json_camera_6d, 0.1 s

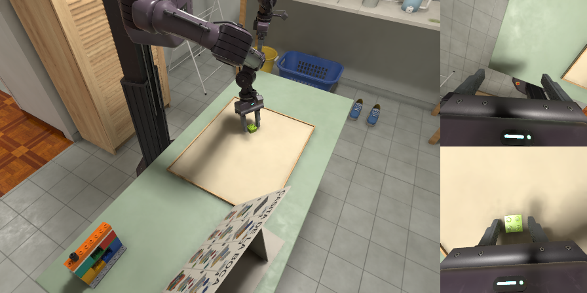R 132 -84 1119, 16 86 49, -86 36 -35, 54. L 196 -488 1288, -2 68 74, -22 72 -66, 110. Base. Camera 795, 1 -68 -74
{"right": {"position": [0.132, -0.084, 1.119], "rotation": [0.478, 0.367, -0.798, -0.864, 0.362, -0.351], "gripper": 0.054}, "left": {"position": [0.196, -0.488, 1.288], "rotation": [0.975, 0.174, -0.140, -0.223, 0.715, -0.662], "gripper": 0.110}, "base": [0.000, 0.000, 0.000]}

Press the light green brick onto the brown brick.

{"right": {"position": [0.132, -0.084, 1.118], "rotation": [0.478, 0.367, -0.798, -0.864, 0.361, -0.352], "gripper": 0.014}, "left": {"position": [0.196, -0.487, 1.288], "rotation": [0.975, 0.174, -0.140, -0.223, 0.716, -0.662], "gripper": 0.110}, "base": [0.000, 0.000, 0.000]}
